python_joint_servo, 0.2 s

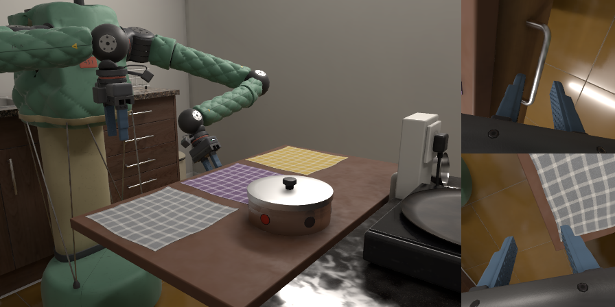R joints 83 58 -81 112 87 -94 -27, 720 -300 954, 0 0 -100, 99 -15 0, 55. L joints 66 43 -96 124 27 -80 0, 668 97 734, 57 0 -82, -82 0 -57, 32. Torso joints 620. Base. Camera 1535 -809 1146, -64 72 -26, 75 66 -2
right.servo_j([1.445, 1.009, -1.417, 1.960, 1.520, -1.638, -0.479])
right.gripper.move(0.055)
left.servo_j([1.159, 0.747, -1.676, 2.159, 0.477, -1.394, -0.006])
left.gripper.move(0.032)
torso.move(0.620)
base.move(0.000, 0.000, 0.000)

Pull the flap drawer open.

left.servo_j([1.156, 0.745, -1.677, 2.147, 0.474, -1.385, -0.010])
